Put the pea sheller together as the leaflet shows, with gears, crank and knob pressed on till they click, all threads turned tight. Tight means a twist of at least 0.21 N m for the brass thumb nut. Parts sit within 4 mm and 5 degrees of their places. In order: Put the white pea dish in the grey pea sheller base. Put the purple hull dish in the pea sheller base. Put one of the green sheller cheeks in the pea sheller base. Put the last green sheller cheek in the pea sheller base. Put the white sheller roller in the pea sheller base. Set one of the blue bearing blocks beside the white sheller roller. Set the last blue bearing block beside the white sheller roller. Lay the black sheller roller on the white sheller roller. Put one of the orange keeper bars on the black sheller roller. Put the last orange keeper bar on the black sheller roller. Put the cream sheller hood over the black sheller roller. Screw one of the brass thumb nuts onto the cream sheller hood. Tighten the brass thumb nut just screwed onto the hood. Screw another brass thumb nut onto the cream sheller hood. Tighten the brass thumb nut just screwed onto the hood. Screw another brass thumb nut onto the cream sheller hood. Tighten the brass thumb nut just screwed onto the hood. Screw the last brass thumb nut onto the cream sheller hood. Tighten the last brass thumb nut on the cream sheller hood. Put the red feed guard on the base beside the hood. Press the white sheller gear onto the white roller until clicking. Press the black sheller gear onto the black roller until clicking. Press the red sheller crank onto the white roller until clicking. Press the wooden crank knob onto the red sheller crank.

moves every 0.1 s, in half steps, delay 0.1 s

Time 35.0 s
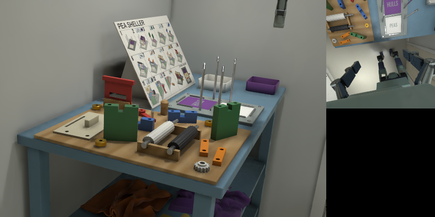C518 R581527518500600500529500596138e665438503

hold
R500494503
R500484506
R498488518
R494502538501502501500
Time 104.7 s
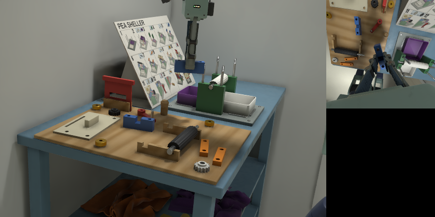C518 R525552526499600499499501600019e594444487

R556480587499520499500
R558492588501522499500
R559496592501522499500
R557500591501520499500
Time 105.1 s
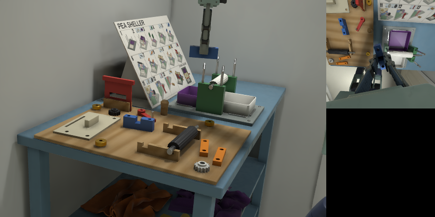C518 R537547545499600499515501599019e596444492

R557500591501520499500
R559498590501522499500
R556498587500522500500
R552498579500518500500
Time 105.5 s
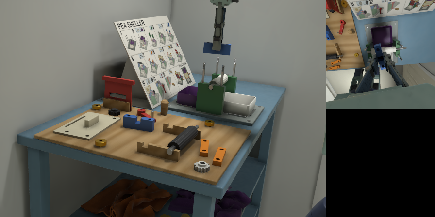C518 R548547562500600499529501596019e597447498

R540500566503514500500
R529510544503512500500
R518520526501508499500
R508518515
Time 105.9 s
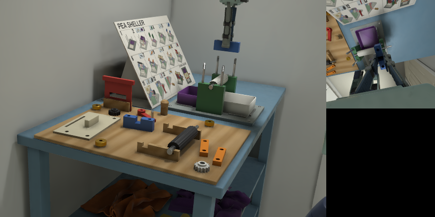C518 R557548577499600499540501592019e597450505

R501510504
R500504500
hold
hold
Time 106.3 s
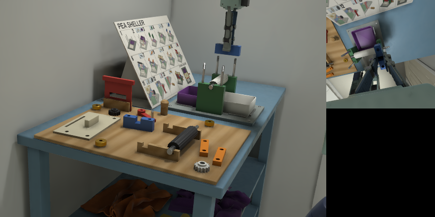C518 R558551579500600499541501591019e596451507

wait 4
R500504497
R500508497501500501500
R499510499
R500510500
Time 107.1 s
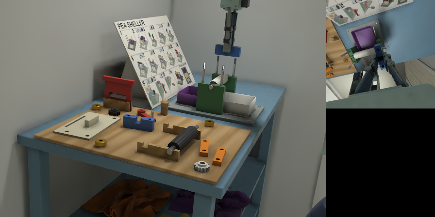C518 R558552578499600500541500591019e596451506

R500512500
R500510500
R500510500
R500510500
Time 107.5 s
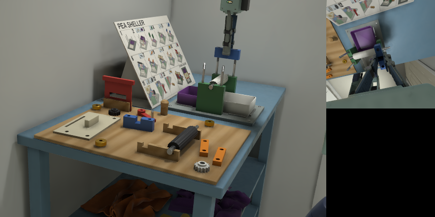C518 R558554578499600500541500591019e596451507

R500510500
R500510500
R500510500
R500510500
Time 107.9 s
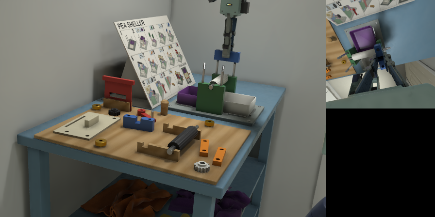C518 R558556578499600500541500591019e596452507

R500508500
R500508500
R500506500
hold
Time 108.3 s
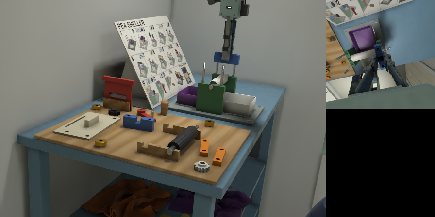C518 R558558578499600500541500591019e595452508

hold
R500508500
R500518500
R500530500
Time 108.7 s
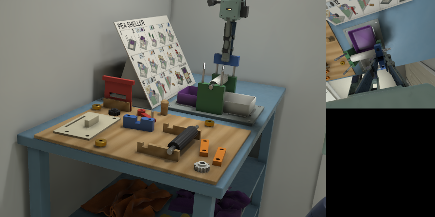C518 R558560578499600500541500591019e595453509

R500536500
R500534500
R500524500
R499514499
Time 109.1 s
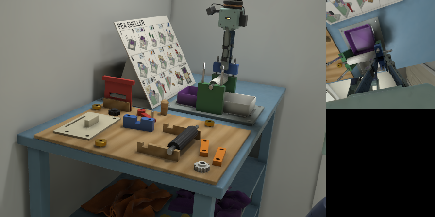C518 R558567578499600500541501591019e594454511

R500508500
R500506500
hold
hold
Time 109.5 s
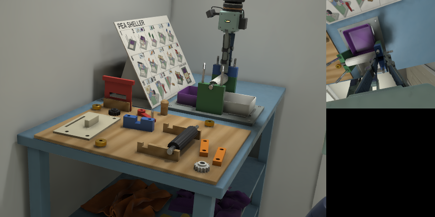C518 R558568578499600500541500591019e593455512

R500502500500500500521
hold
hold
hold
hold
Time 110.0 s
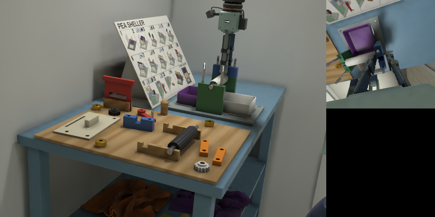C518 R558569578499600500541500591040e593455512

hold
R500492500
R500480500
R497460497
R492436491
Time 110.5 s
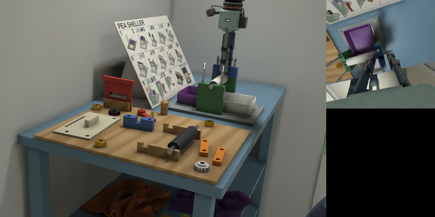C518 R558566578499600500541500591040e594454510

R481424476
R463426458500498500500
R447450441500496500500
R434478427500496500500
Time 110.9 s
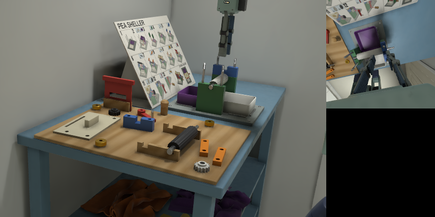C518 R552550572499600501540500591040e595448501

R431498420499496499500
R429508418499496499500
R428512420499496501500
R429512421499494501500
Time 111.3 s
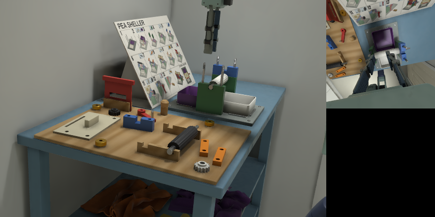C518 R537550554500600500537500593040e592447494

R428510420
R429512418500496500500
R429512418499496501500e478504490
R429512418499496501500
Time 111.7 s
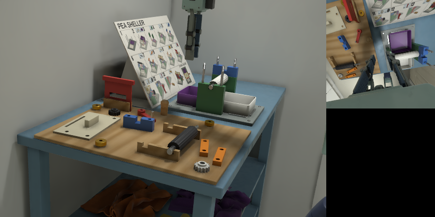C518 R523552538500600500535500594040e588447491

R429512421499496501500
R426512418500494500500
R429514421
R431520420499496501500
